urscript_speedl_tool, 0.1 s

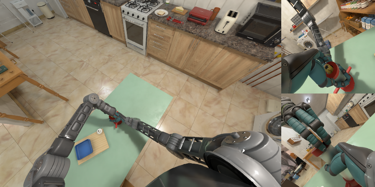R -258 820 156, -92 20 -33, -33 0 94, 0, tips 16 41 121, 20 59 122, 4 49 122, -12 57 118. L -223 747 179, 0 100 1, -93 -1 37, 50, tips 14 -17 124, 24 -84 125, 6 -80 125, -10 -43 56. Base. Camera 1740, 0 90 44, 100 0 0

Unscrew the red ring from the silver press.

speedl(in_tool([0.000, 0.000, 0.000, 0.00, 0.00, 0.00]), a=5) # right
rq_move(255) # right
set_thumb([0.000, 0.000, 0.000]) # right
set_index([0.000, 0.000, 0.000]) # right
set_middle([0.000, 0.000, 0.000]) # right
set_ring([0.000, 0.000, 0.000]) # right
speedl(in_tool([0.006, 0.013, 0.001, -0.01, 0.01, -1.98]), a=5) # left
rq_move(161) # left
set_thumb([0.000, 0.000, 0.000]) # left
set_index([0.000, 0.000, 0.000]) # left
set_middle([0.000, 0.000, 0.000]) # left
set_ring([0.000, 0.000, 0.000]) # left
set_base([0.000, 0.000, 0.00])
